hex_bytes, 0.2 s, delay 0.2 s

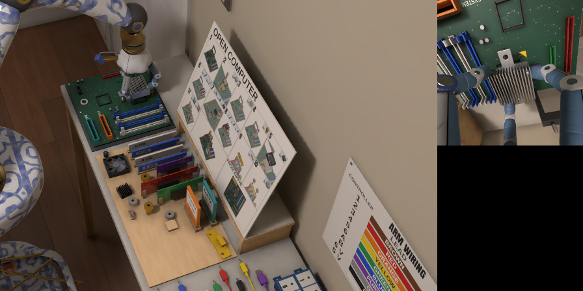R -135 1454 1339, 0 100 1, 36 -1 93, 61, tips 0 -39 146, 33 19 146, -34 19 146. Base. Camera 1516, 5 78 62, 100 -6 0

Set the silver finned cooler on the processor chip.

7EB7ED85B8177F080EABE800800800800800800800800800800800800
